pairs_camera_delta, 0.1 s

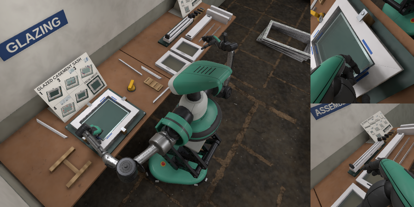R 351 -443 1454, -87 13 48, 18 -82 54, 96, tips 15 -12 123, 21 106 124, 4 106 125, -13 107 122, -28 104 102. L -383 226 1251, -33 65 68, -50 49 -71, 32, tips 16 -15 108, 16 -79 109, 7 -44 74, -10 -40 66, -22 -39 59. Base. Camera 1263, 5 -54 -84

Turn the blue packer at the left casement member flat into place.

R: position x=+0 y=+0 z=+0 | L: position x=-1 y=+0 z=-1 thumb thumb_x=-1 thumb_y=+0 thumb_z=+0 index index_x=+0 index_y=+0 index_z=+0 middle middle_x=+0 middle_y=+0 middle_z=+0 ring ring_x=+0 ring_y=+0 ring_z=+0 little little_x=+0 little_y=+0 little_z=+0
